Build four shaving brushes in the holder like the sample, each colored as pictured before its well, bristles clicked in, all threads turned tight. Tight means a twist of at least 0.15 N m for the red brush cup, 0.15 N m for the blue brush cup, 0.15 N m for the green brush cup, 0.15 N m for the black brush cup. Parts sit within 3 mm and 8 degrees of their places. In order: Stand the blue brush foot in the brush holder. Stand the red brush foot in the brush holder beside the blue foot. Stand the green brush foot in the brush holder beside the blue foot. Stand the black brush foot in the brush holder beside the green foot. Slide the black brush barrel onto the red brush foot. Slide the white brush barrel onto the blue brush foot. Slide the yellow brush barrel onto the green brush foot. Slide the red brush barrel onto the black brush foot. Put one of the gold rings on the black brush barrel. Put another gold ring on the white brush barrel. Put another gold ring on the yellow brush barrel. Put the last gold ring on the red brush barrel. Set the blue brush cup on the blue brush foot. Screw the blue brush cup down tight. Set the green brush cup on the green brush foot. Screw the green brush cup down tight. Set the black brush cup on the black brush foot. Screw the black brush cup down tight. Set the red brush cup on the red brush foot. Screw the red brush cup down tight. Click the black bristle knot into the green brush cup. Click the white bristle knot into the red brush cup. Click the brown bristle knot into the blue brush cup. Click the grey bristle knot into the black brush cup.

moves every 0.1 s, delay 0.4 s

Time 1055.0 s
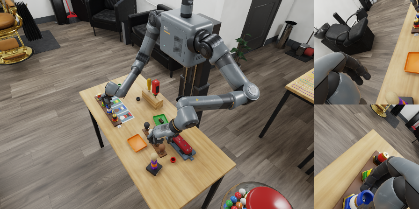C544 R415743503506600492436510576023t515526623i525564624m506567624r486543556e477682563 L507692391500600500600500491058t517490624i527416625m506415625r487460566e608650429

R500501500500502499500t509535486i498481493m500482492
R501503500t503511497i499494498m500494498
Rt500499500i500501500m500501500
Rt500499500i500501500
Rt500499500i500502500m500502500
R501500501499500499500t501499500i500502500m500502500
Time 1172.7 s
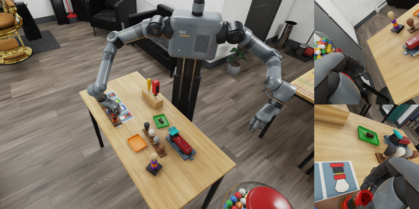C544 R429742484494600502595507471025t517524623i525566624m506566624r486542557e435643554 L630692416500600500577500564058t517490624i527416625m506415625r487460566e674650515

R498503500500531500500e497484504
R500503500500527500500e506500515
R501503500499526499500
R500502500499530499500
R499502500500534500500
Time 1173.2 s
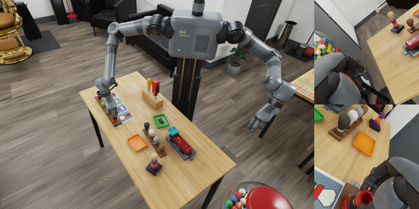C544 R429742484497600506542507409023t516526623i525565624m506566624r486542557e435633565 L630692416500600500577500564058t517490624i527416625m506415625r487460566e674650515

R498502501500539501500
R498502501500544501500e570562514
R498502501500549500500t510548474m500473486r500501500
R498502501501552500500
R498502502501553500500e562545470
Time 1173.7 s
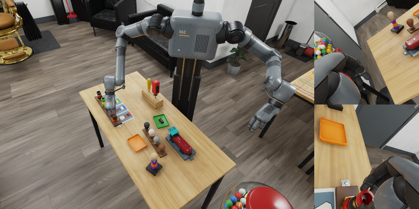C544 R429742484501600506495506400023t514526623i525565624m506566625r486542556e449647579 L630692416500600500577500564058t517490624i527416625m506415625r487460566e674650515

R499502502501554500500e548534463
R500502502501545500500e523520470
R500502501501525500500
R500502501501508500500
hold
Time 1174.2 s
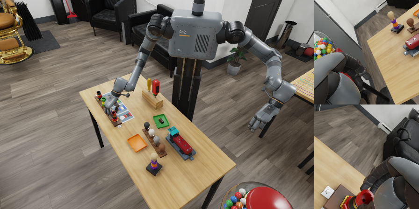C544 R428742484506600502415507448023t515526623i525565624m506566625r486543556e484676576 L630692416500600500577500564058t517490624i527416625m506415625r487460566e674650515

hold
Rt506531488i499485495m500483493
R500502500501499500500t501506499i500497499m500497499
Rt500499500i500501500m500501500
R500502501t499499500i500501500m500502500
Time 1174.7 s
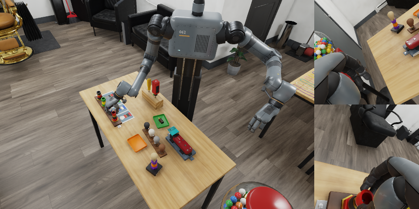C544 R428742484506600500401506487023t515526623i525565624m506566625r486543556e491682568 L630692416500600500577500564058t517490624i527416625m506415625r487460566e674650515

Rt499499500i500502500m500502500
R500499501501499500500t499499500i500502500m500502500
R499487501500497500500t500494500i501507500m500507500r500499503
R497472501500495500500t501489500i501513500m500512500r500498506e493494510
R493457502500489501500i501512500m500511500r500497506e485489517
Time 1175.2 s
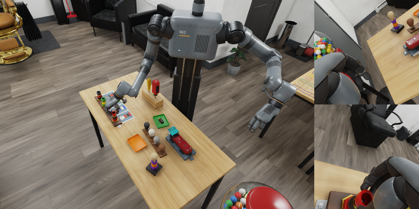C544 R428742484506600501401506486028t516523623i525567624m506567625r486543556e490682568 L630692416500600500577500564058t517490624i527416625m506415625r487460566e674650515

R489447504499481502500t501494500i501506500r500498506e479483524
R487443505499477502500t500499500r500499505e475478526
R485442505499476502500e472475525
R484443505499477502500
R486446505499478501500
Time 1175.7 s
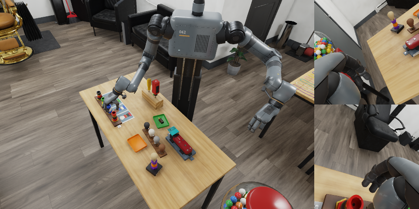C544 R427731485505600502403506477049t516514623i526579625m506579625r487541561e487679572 L630692416500600500577500564058t517490624i527416625m506415625r487460566e674650515

R489457504499482501500
R492469502499487501500
R496484501499493500500
hold
R499500500
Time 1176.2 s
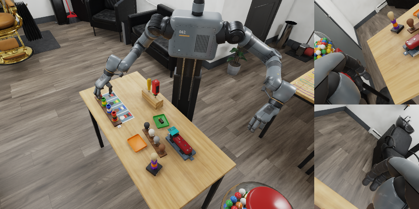C544 R419704488501600501419502442052t516512623i527581625m506581625r487540566e473666585 L630692416500600500577500564058t517490624i527416625m506415625r487460566e674650515

hold
B500500499
B502500492
B504500480
R500500501 L499500499 B507500464
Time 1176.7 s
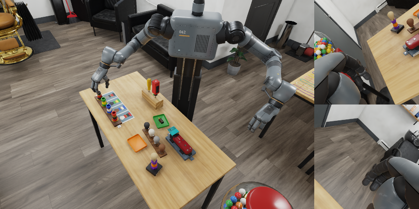C544 R417692489500600500430500429052t516513623i527581625m506581625r487540566e469662587 L630692416500600500577500564058t517490624i527416625m506415625r487460566e674650515

R499501500 B510500450
R498501500 L497500498 B513499439
R498501500500501500500 B515499432
B515499428
B515499427
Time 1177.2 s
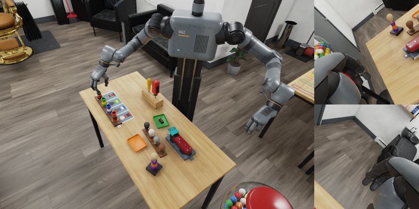C544 R414692495500600500426500433052t516513623i527581625m506581625r487540566e471662590 L623692411500600500580500560058t517490624i527416625m506415625r487460566e672650507

B515499427
B515499431
B513499438
B511499448
B509499462
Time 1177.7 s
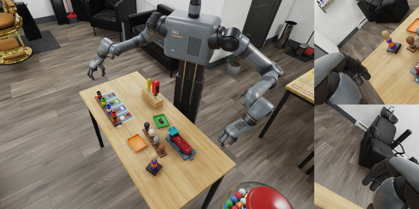C544 R402692526500600500411500454052t516513623i527581625m506581625r487540566e483662603 L584692391500600500592500538058t517490624i527416625m506415625r487460566e656650472

L502499501 B506500477
R502499500 L503500501 B502500490
R501499498500499500500 L503500500
R501499499
hold
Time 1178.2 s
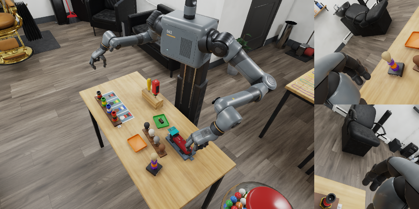C544 R399693554500600500403500475052t516513623i527581625m506581625r487540566e495662612 L547692383500600500598500517058t517490624i527416625m506415625r487460566e636650447

hold
L499500500
hold
hold
R505500489500493500500t500503500i500498500m500497500
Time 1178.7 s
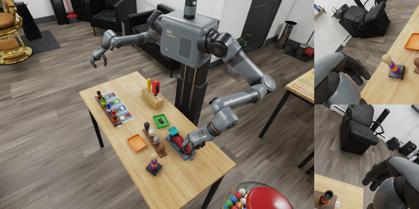C544 R400692556500600500403500475052t516513623i527581625m506581625r487540566e496662613 L546692383500600500599500516058t517490624i527416625m506415625r487460566e634650445

R510500477500485499500t501505500
R514502465501477499500t501515499i499493500m500493499r500501498
R518504457501471499500t500504500i500498500m500498499r500501500
R520504453500469499500t500497500m500501500r500500501
R520505452500469499500i500502500m500502500
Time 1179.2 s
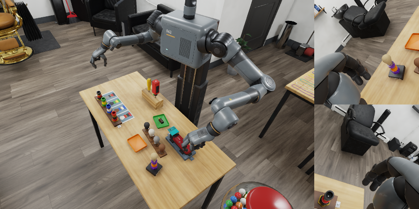C544 R400692554500600500404500472051t516513623i527580625m506581625r487540566e495661613 L545692383500600500599500516058t517490624i527416625m506415625r487460566e634650445

R520505452500469499500
R520505452501468499500i500501500
R520504451501468499500
R519505452501468499500
R519507453501468499500
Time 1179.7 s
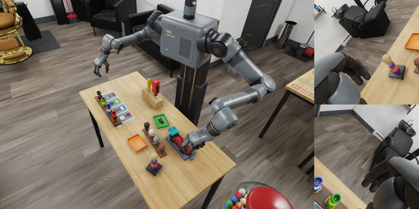C544 R410694531502600503431503428044t517517623i526577625m506578624r487540567e485658614 L545692383500600500599500516058t517490624i527416625m506415625r487460566e634650445

R519511454501469499500
R518520457500469499500
R515529462500469500500
R512538470500468500500
R509544477501468500500
